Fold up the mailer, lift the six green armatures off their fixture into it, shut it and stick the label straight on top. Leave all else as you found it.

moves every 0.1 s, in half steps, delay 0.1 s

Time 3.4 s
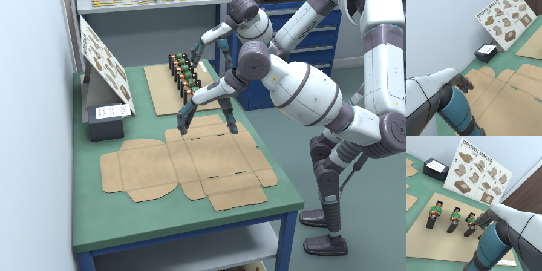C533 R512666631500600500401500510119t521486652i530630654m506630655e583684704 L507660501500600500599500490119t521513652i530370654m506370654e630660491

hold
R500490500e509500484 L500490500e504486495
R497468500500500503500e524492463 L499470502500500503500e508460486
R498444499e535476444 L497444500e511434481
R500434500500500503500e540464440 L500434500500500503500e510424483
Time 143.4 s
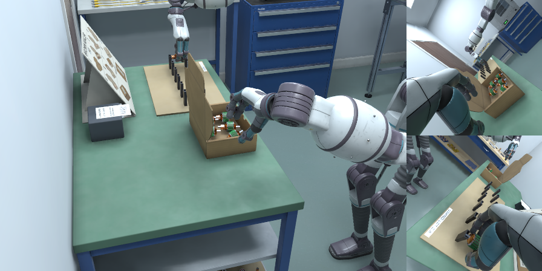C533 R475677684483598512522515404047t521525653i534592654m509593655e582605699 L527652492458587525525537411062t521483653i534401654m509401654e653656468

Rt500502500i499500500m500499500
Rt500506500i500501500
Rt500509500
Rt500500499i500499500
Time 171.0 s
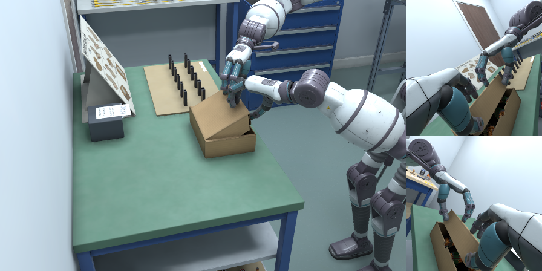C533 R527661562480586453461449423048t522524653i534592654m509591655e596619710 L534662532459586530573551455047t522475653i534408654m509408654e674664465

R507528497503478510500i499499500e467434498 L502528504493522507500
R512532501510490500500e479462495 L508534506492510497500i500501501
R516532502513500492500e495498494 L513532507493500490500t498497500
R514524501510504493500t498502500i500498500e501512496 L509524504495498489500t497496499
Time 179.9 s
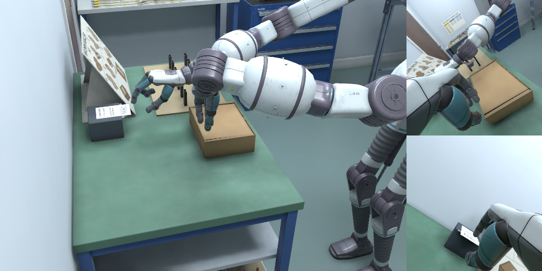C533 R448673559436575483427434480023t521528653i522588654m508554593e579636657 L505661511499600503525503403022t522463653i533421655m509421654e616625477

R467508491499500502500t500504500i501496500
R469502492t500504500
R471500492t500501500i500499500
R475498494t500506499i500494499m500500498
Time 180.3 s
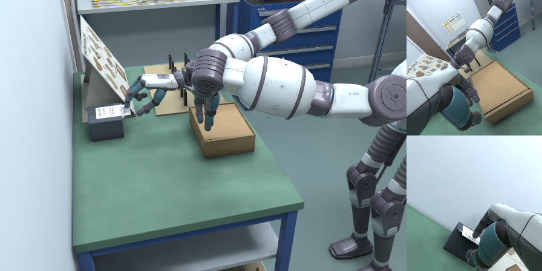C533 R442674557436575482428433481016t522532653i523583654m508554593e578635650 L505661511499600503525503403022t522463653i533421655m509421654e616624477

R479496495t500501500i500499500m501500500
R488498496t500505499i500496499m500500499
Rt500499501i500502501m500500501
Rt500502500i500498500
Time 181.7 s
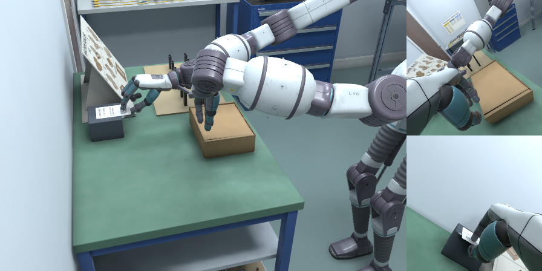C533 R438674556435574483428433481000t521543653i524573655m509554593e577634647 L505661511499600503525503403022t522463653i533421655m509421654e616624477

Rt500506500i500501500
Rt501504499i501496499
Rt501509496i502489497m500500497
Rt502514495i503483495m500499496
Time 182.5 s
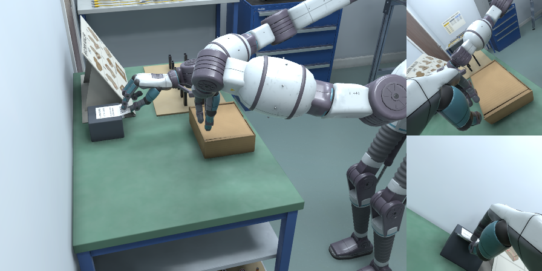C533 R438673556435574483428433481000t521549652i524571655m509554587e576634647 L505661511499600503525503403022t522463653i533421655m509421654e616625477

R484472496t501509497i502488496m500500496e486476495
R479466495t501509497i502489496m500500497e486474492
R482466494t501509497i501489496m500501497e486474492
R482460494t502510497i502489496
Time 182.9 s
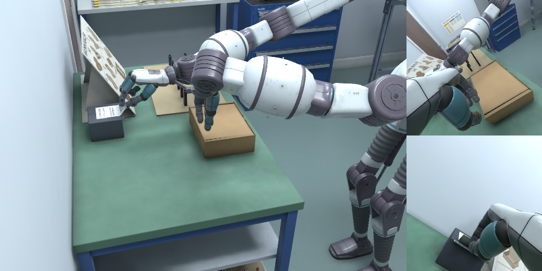C533 R435667556435574483428433481000t521551652i525567654m509554582e573629646 L504661511499600503525503403022t522463653i533421655m509421654e616625477

R480458493t502510496i502488495m500501498
R477458494i502487495m500501498
R477460494
R484454496501500498500
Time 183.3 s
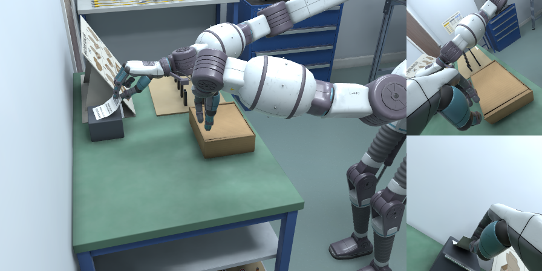C533 R431659555435574483428433481000t521552651i525567654m509556580e571624644 L505661511499600503525503403022t522463653i533421655m509421654e616624477

R495442496501500496500
R516440504502500494500e486458537
R542446513501500491500e493466561
R566466521504500491500e503482578
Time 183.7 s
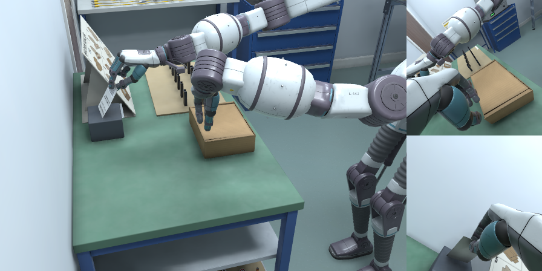C533 R432648554437576483426435480000t521551651i525566653m509556579e568617650 L504661511499600503525503403022t522463653i533421655m509421654e616624477

R581482524503500492500e512498583
R590498525502500494500e519508583
R592504527501500496500e524514579
R575508519e521512560
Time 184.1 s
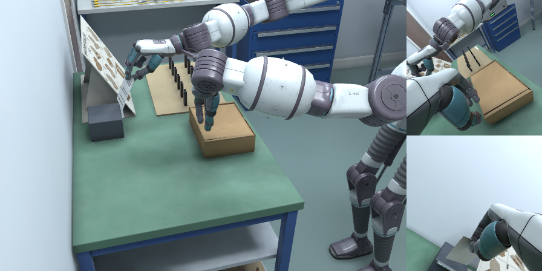C533 R448645559441579485424439480000t521551651i525566653m509556579e572618666 L505661511499600503525503403022t522463653i533421655m509421654e616624477

R541506512500500497500e512506531
R510500503
hold
hold
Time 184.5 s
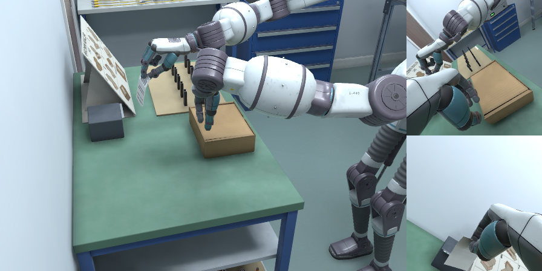C533 R456645561441580484423439480000t521551651i525566653m509556579e573618670 L505660511499600503525503403022t522463653i533421655m509421654e616624477

hold
hold
R502498501
R502498501
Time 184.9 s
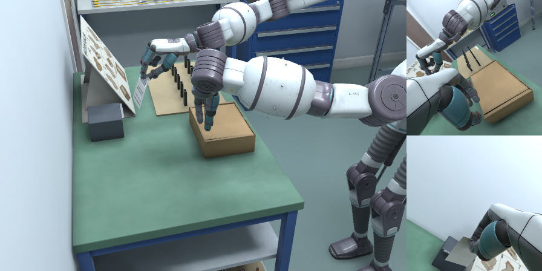C533 R456646561442580485423440480000t521551651i525566653m509556579e573618670 L505660511499600503525503403022t522463653i533421655m509421654e616624477

hold
hold
hold
hold
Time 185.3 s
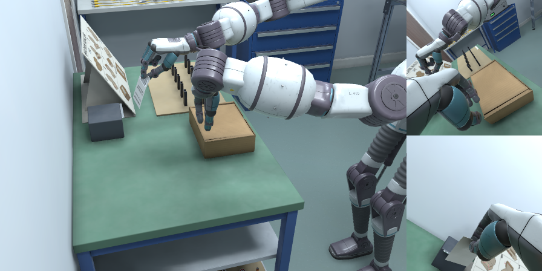C533 R456645561442580485423440480000t521551651i525566653m509556579e573618670 L505661511499600503525503403022t522463653i533421655m509421654e616624477

R535494503
R572490503
R600492495499502502500e524520539
R605496484496506505500e521526522
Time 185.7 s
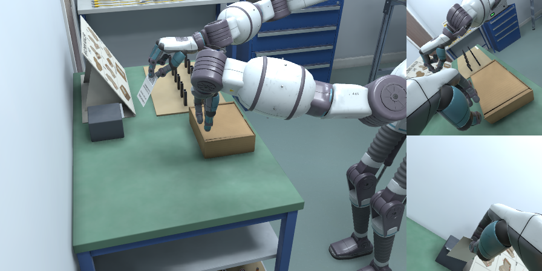C533 R467644561441579484423439480000t521551651i525566653m509556579e576621676 L504661511499600503525503403022t522463653i533421655m509421654e616624477

R609502472495512506500e520538502
R609506462493516510500e521550485
R606506456492518511500e518556468
R603508453492518511500e516558457
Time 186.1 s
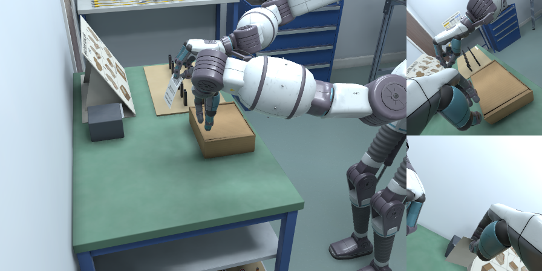C533 R488644555435575486426434490000t521551651i525566653m509556579e581629675 L505661511499600503525503403022t522463653i533421655m509421654e616624477

R604508452492518511500t503510497m500500499e517556448
R603508453493516510500e517552448
R594512459e517544456
R579524468499506502500e516538467
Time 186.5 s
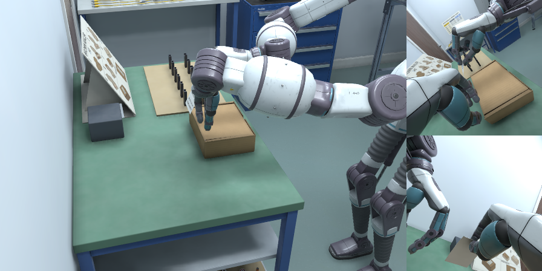C533 R508645546430570488429429501000t522551652i525566654m509556578e584640666 L505660511499600503525503403022t522463653i533421655m509421654e616624477

R558538480e515532479
R543544489e517526487
R530548497e518524498
R526546502e518520503
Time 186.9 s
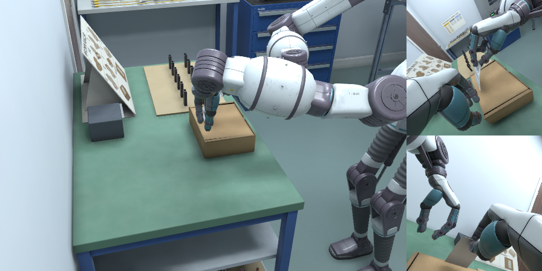C533 R517653543429570489429429502000t522551652i525566654m509556578e587645663 L505661511499600503525503403022t522463653i533421655m509421654e616624477

R528544505e519520508
R531544508e520520510
R533544509t503506498i501492497e520520510
R530544509t502504499i501495498e520518510
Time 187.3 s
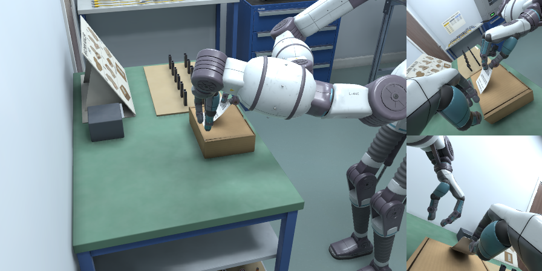C533 R523662545429570489430429501000t522550652i525566653m509556578e591649665 L505661511499600503525503403022t522463653i533421655m509421654e616624477

R527544507e519518508
R521538505e516516504
R512526504i501494498
Rt502505498
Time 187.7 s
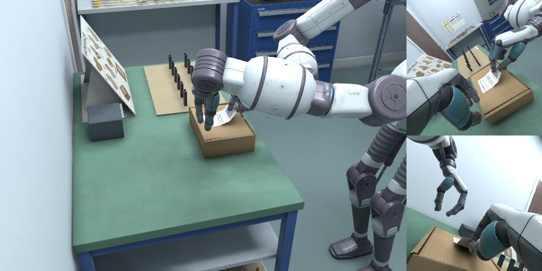C533 R528670546429570490429429501000t522550652i525566653m509556578e595652667 L505661511499600503525503403022t522463653i533421655m509421654e616625477

Rt502506498
hold
Ri501493497
Rt502507498
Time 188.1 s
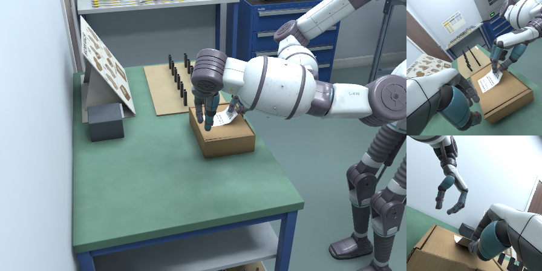C533 R528670546429570490429429501000t522550652i525566653m509556578e595652667 L505661511499600503525503403022t522463653i533421655m509421654e616624477

hold
R500500500i501492498
hold
Rt502508498i501492497
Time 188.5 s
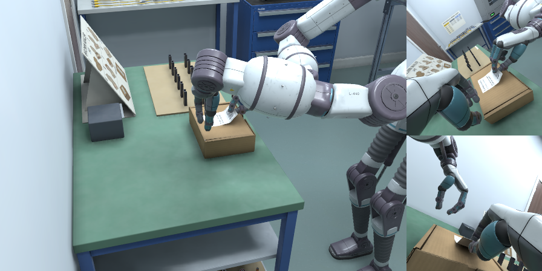C533 R528670546429570490429429501000t522550652i525566654m509556578e595652667 L505661511499600503525503403022t522463653i533421655m509421654e616625477

Rt502510497i501491496
hold
hold
Rt503510497i502490497 L504502540
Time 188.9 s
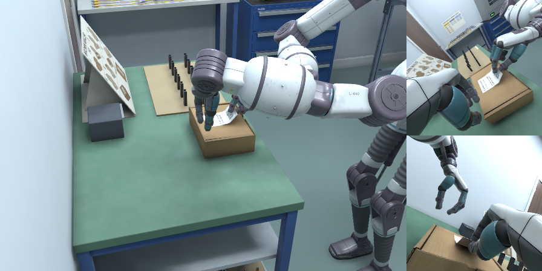C533 R528670546429570490429429501000t522550652i525566653m509556578e595652667 L505661511499600503525503403022t522463653i533421655m509421654e616625477

Ri502489496 L508504577500502500500
Rt503511497 L511510604
Rt503512496i502488495 L507512599
L505522595
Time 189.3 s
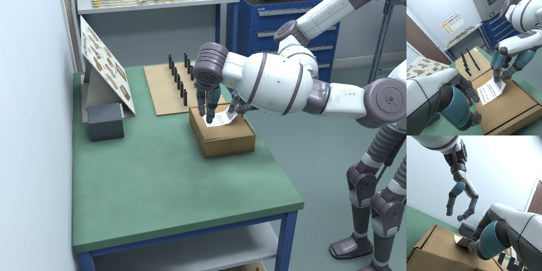C533 R528670546429570490429429501000t522550653i525565654m509556578e595652666 L506662528499600503524503403022t522463653i533421655m509421654e615629482

L502532583
Rt503513495i502487495 L500544564
L500554542
L500550520
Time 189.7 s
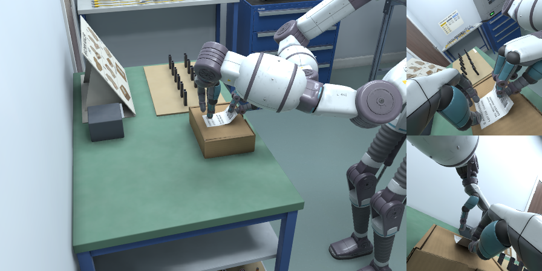C533 R528670546430570490429429501000t522550652i525565654m509556578e595652666 L507670541500600503524503403022t522463653i533421655m509420654e615634489

Rt502509497i501490496 L500538507
Rt501503499i501497499 L500520500
R500502500t501500500i500501500 L501516498
R498504499500500500500t500499500
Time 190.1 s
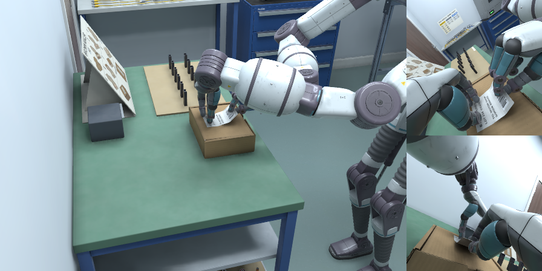C533 R528670546429570490429429501000t522550652i525566654m509556578e595652666 L507674542499600503524503403022t521463653i533421655m509420654e615635490

Ri500501500 Lt500501500
Rt500499500i500501500
Rt501497500i500503500
R497498500t500493500i499506500m500498503
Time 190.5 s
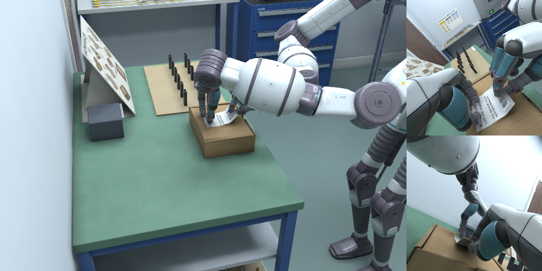C533 R528670546429570490430429501000t522548653i525568654m509556578e595653666 L507674542500600502524503403022t521463653i533421655m509420654e615635490

Rt500492501i499506501m500499505
Rt500492501i499505501m500499510
R500500500t500494501 Lt500502501
R516498502t500496500m500501505
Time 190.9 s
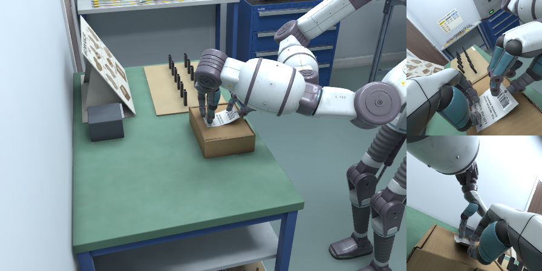C533 R528670546429570490430429501005t521539653i524575655m509554588e595653667 L507674542499600502524503403022t521463653i533421655m509420654e615635490

R535498503m500500503
R550494509t499499500m500500503e510506510
R552488517500498500500t498497500i499503500m500500503 Lt496503501
R537474541504490495500t499499500 Lt496504501
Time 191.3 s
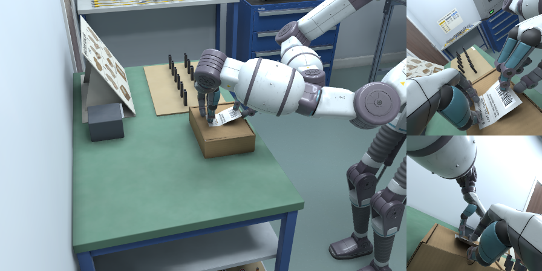C533 R536669548429570489430429501008t521537653i524575655m509555592e597654669 L507674542500600503524503403020t523461653i533421655m509420654e615635490

R527462561505478489500t500501500e502452600
R513450581503472485500t500499500i499505500e499422632 Lt497505501
R506448588501468481500t501500500i500502500e503404643
R494450594499468477500t500496500i499505500e513388650 Lt496506501
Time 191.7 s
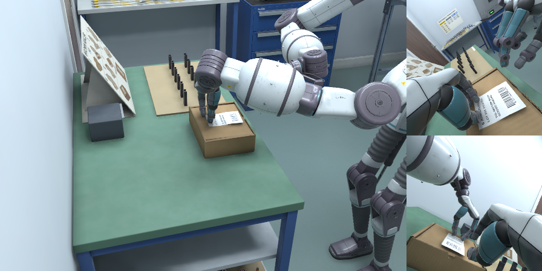C533 R541660561438576480425435487011t521536653i523580655m509555592e597641691 L507674543500600503524503403021t523462653i533421655m509420654e615635490

R481450598499470474500t500499500i500501500e523374650
R463454599497472473500t500496500i500504500e533366639 Lt495505501
R449458599494474471500t500499500i500501500e540366622
R437466595491478471500t500496500i499504500e541376601 Lt495506501
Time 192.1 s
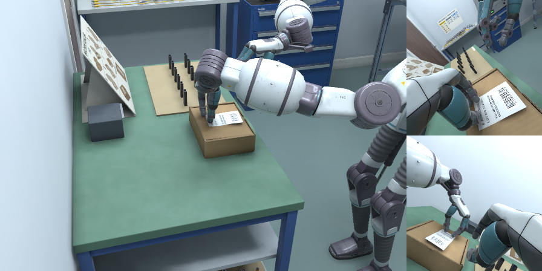C533 R537652580456584469419448473016t521533653i523583655m509555592e603617718 L507674543500600503524503403021t522462653i533421655m509420654e615635490

R427470591489480470500t500499500i500501500
R418476586489484470500t500496500i499504500
R415478577490488473500t500494500i499506500 L498512496
R441486548491494481500t500490500i499509500 L508500499
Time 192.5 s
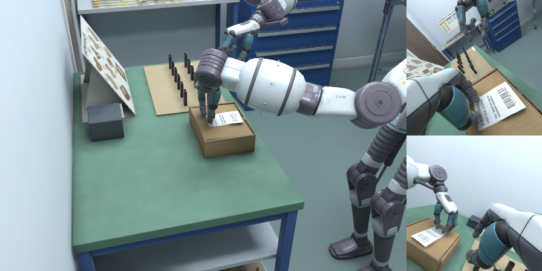C533 R523647597477588460414462467022t521529653i522588655m509555592e609598730 L507674543500600503524503403021t522462653i533421655m509420654e615635490

R472494522t500489500i499510500 L520490500t495507501
R496500502i499508500 L536492504502500501500
Ri500504500 L546498508t501500500
L536514509t503496499
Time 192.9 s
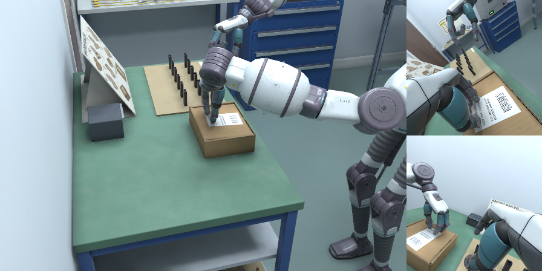C533 R520646599480588457413465467038t521518653i521598655m509555592e609596731 L513672544499600503524503403027t517469654i533421655m509420654e620639486

L515524503t504495499
L499520502
Lt502497500
hold
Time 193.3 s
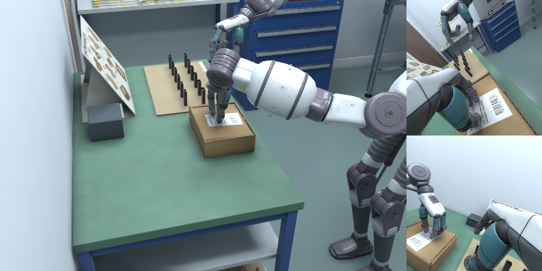C533 R520646599480588457413464467038t521518653i522598655m509555592e609596731 L514674544499600503524503403025t521466653i533421655m509420654e621640486

Lt501496500
hold
L503516502t502496499
L515516506t502496499
L527516510t503495499
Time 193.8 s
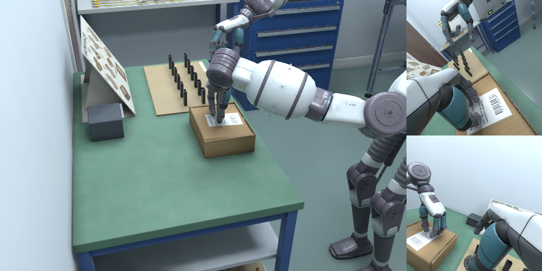C533 R520646599480588457412465467038t521518653i522598655m509555592e609596731 L515674544499600502524502403023t519464653i533421655m509420654e622641485

L538516512
L542514510
L543514509t505500501
L541506508t506503501i500498500m500499500
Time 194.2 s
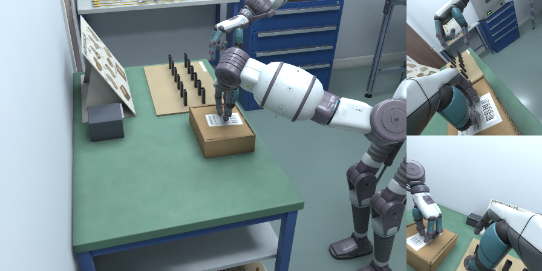C533 R520646599480588457412465467038t521518653i522598655m509555592e609596731 L523674546498600502524503403018t519459652i533421655m509420654e627645482

L531474498t506505502
L524436480503498500500t505505501m500499500
L520410458505494504500t500507501i500496500m500496500
L527418438507490507500t497502500i500499500m500499500
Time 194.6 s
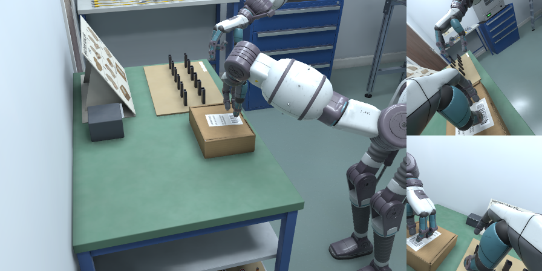C533 R520645599480588457413464467038t521518653i522598655m509555592e609596731 L528663543497600504525504403026t525465654i533418655m509419654e630644477

L533440423512486511500t497504500i500497500m500497500
L534450411515480513500t498501500i501500500m500499500e572510431
L535462404516478516500t499504500i500496500m500496500
L536470403517476517500t499501500i500499500m500499500
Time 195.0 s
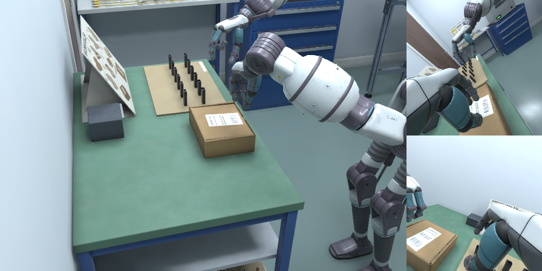C533 R520646599480588457412465467038t521518653i522598655m509555592e609596731 L534652527487599511536515408032t522468654i534416655m509416655e644646464

L536480403517476517500t499504500i500497500m500497500
L537486401518476520500t499501500i500499500m500499500
L535494400518474520500t500504500i500496500m500496500
L532500407516476519500t500506500i500494500m500494500
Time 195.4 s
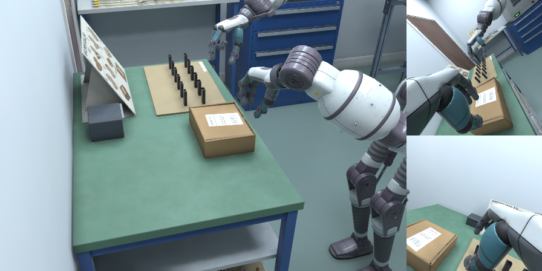C533 R520646599480588457412464467038t521518653i522598655m509555592e609596731 L540648508471594519548531418038t521471654i534413655m509413655e664651454

L522502439511484513500t500510500i500491500m500491500
Lt500509500i500491500m500491500
hold
L496504502
